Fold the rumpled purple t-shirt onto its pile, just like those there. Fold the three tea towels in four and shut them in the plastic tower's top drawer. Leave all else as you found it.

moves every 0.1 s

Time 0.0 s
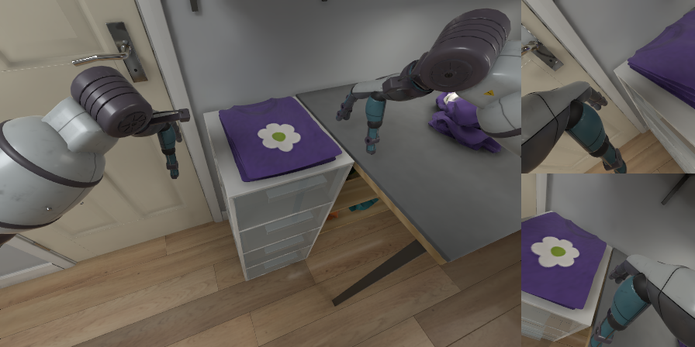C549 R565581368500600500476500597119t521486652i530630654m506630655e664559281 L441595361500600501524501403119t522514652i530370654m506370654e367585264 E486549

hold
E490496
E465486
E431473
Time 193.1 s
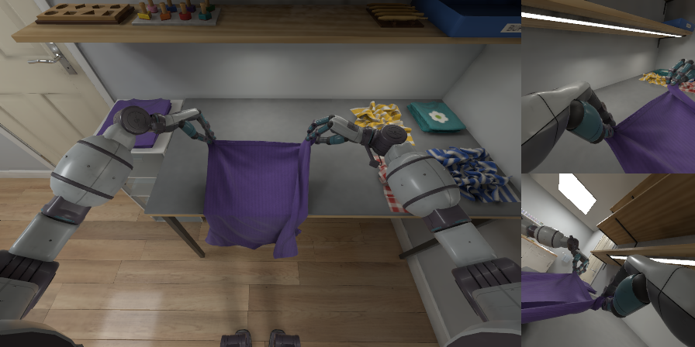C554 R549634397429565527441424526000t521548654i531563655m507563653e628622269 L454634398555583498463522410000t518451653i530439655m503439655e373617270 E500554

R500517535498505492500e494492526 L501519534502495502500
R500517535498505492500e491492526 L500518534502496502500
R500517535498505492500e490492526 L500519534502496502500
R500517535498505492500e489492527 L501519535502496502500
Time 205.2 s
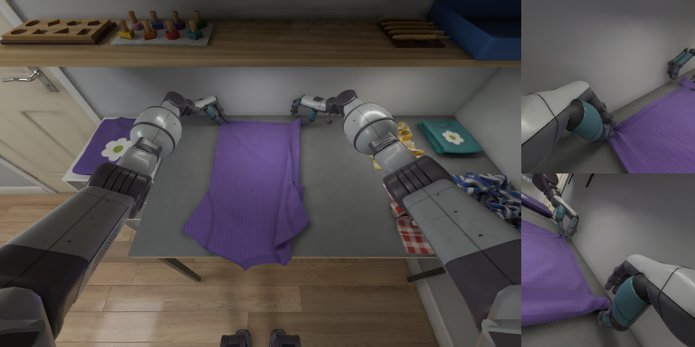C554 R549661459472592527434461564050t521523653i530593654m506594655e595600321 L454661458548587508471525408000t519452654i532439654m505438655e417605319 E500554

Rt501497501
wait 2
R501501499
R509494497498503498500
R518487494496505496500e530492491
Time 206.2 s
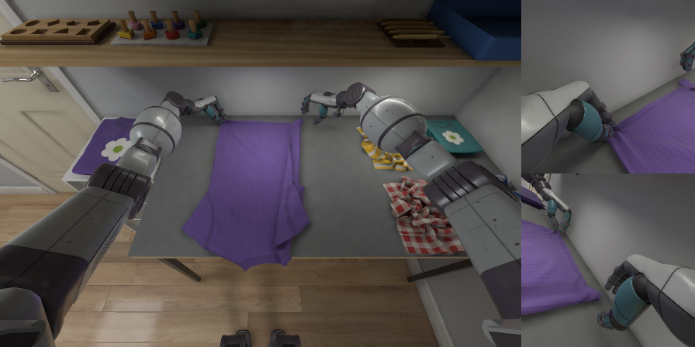C554 R561652450483596521440473576051t521522653i530593654m506594655e615595313 L454661458548587508471525408000t518452654i530438655m505437655e417605319 E500554

R517491461495508498500t500501500
R517490457495508498500
R517490456495508498500
R516491456495507498500e537488469
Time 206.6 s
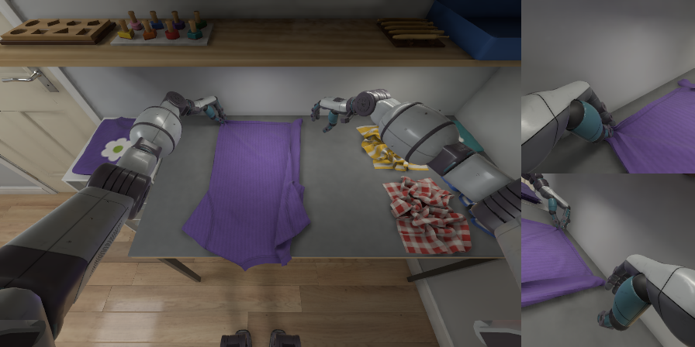C554 R569648432489598518449479584050t521523653i530593654m506594655e633592300 L454661458548587508471525408000t518452654i530438655m505437655e417605319 E500554

R516492456494507497500
R517492456494508497500
R516491457494508498500
R515491459495507498500
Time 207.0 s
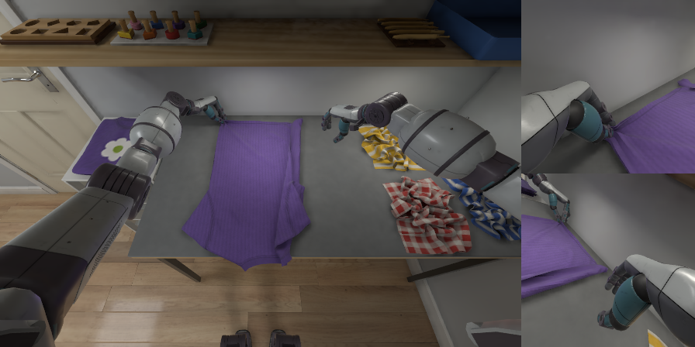C554 R576644413495599512459487590050t521523653i530593654m506594655e647587286 L454661458548587508471525408000t518452654i530438655m505437655e417605319 E500554

R510494475496504499500
R504498491
R500501501
L499502501
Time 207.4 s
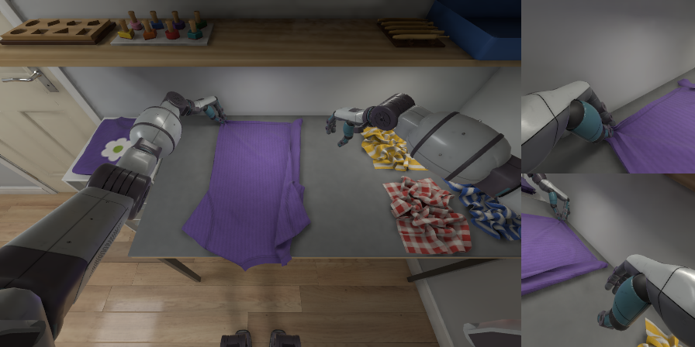C554 R578643408496599509461490592050t521523653i530593654m506594655e651585282 L454661458548587508471525408000t518452654i530438655m505437655e417605319 E500554

hold
Lt505477492i499514494m502508496
Lt505479493i499513495
hold
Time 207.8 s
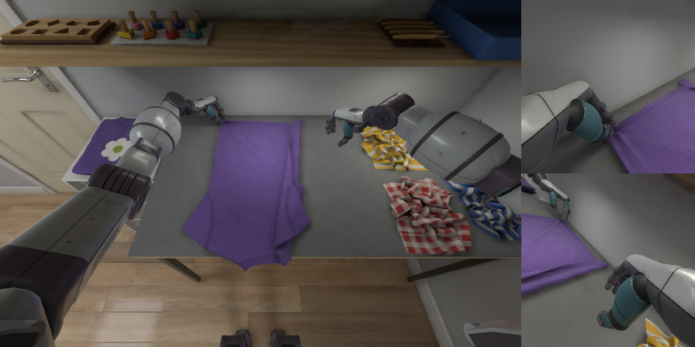C554 R578643408496599509461490591050t521523653i530593654m506594655e650585282 L454661458548587508471525408000t519452654i531439655m506437655e417605319 E500554

hold
hold
hold
R492500482500494500500t500502500i500499500m500498500
R485500465500488500500t500505500i500496500m500495500
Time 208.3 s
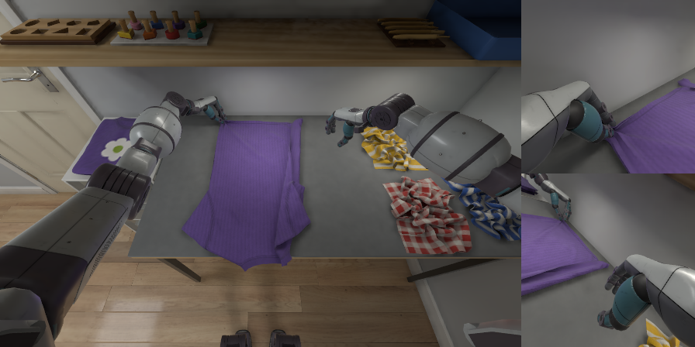C554 R577643406495599509458490590050t521523653i530593654m506593655e651585281 L454661458548587508471525408000t519452654i531439655m506437655e417605319 E500554

R482500457500485500500t500505500m500494500
R482500457500484500500t500505500i500496500m500495500e514487482
R482501458500484501500t500503499i500499500m500499499e514486484
R482501458500484501500t501511498i500493499m500496499
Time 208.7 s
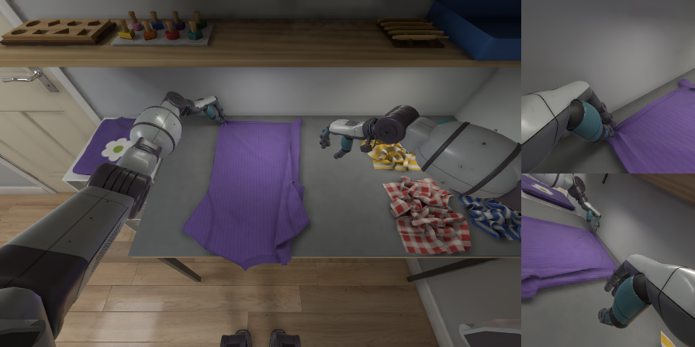C554 R569643389494599509439489578039t521529653i530588654m506587654e657580273 L454661458548587508471525408000t519452654i531439655m506437656e417605319 E500554

R481502457499484501500t500501500i500498500m500499500
R481499458499484501500t500504500i500498500m500498500
R482500458499484501500t499496501i500502501m500501501
R482501458499484501500m500501500
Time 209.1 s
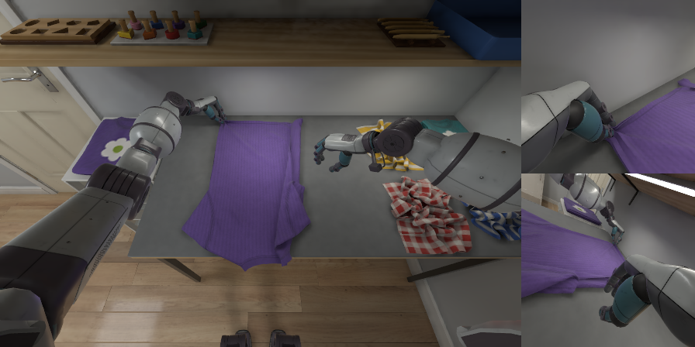C554 R561643370492599508423489562032t522533653i530586654m506586654e661576267 L454661458548587508471525408000t519452654i531439654m506437656e417605319 E500554

R482501458499485501500
R481501458499485501500
R481502460499484501500t500499500
R482504462499484500500
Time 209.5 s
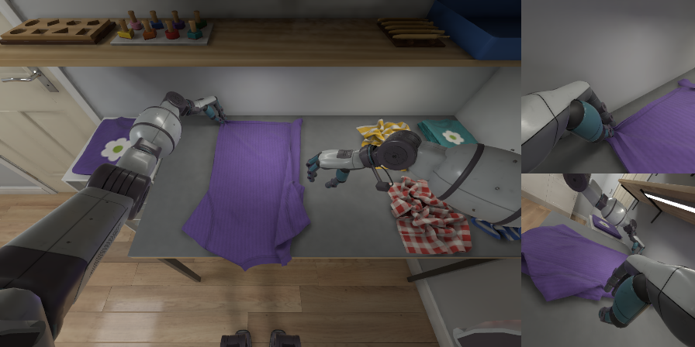C554 R553644353490599506411488544036t521530653i530587655m506586654e664574263 L454661458548587508471525408000t519452654i531439654m506437656e417605319 E500554

R482506466499486500500
R482508469499487501500
R483510471499488501500e498503501
R483511472499489500500
